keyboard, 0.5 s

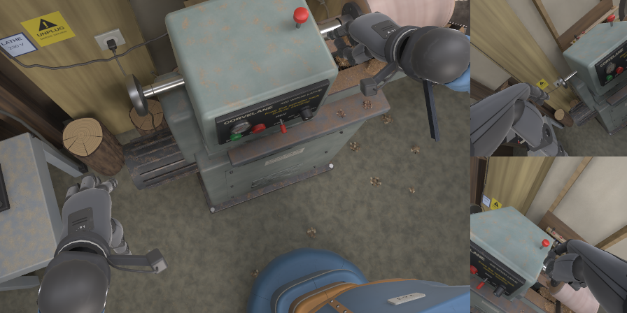R 211 673 367, -3 100 3, -36 -4 93, 0, tips 35 77 95, 29 107 123, 6 40 65, -13 37 60. L -195 662 77, 0 100 0, 35 0 -94, 96, tips 17 13 122, 29 -106 123, 6 -107 125, -18 -107 121. Camera 1215, 0 96 26, 100 0 0

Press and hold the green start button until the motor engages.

R> d2 f49 s91 i12 q3 j9
